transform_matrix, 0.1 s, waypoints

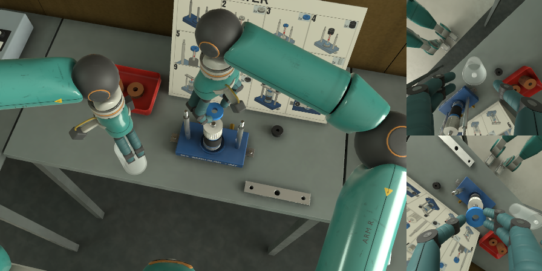R 494 -41 199, 0 -1 -100, -65 76 0, 30, tips 0 -23 145, 12 24 147, -12 24 146. L 420 142 160, 0 0 -100, 76 65 1, 68, tips 0 43 145, 12 -41 147, -12 -42 147. Base. Camera 116 -65 905, 40 5 -91, 13 -99 0
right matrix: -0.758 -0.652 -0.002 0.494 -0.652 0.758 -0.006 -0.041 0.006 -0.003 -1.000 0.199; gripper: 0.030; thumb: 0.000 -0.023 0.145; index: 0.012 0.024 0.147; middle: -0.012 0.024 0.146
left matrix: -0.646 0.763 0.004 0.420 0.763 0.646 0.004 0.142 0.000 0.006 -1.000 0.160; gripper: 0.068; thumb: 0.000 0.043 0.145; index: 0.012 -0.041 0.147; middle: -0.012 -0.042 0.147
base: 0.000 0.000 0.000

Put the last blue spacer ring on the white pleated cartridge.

right matrix: -0.761 -0.649 0.005 0.495 -0.649 0.761 0.005 -0.042 -0.007 0.001 -1.000 0.172; gripper: 0.015; thumb: 0.000 -0.017 0.143; index: 0.012 0.018 0.145; middle: -0.012 0.019 0.145
left matrix: -0.652 0.758 0.002 0.420 0.758 0.652 0.003 0.143 0.001 0.004 -1.000 0.133; thumb: 0.000 0.044 0.145; index: 0.012 -0.042 0.147
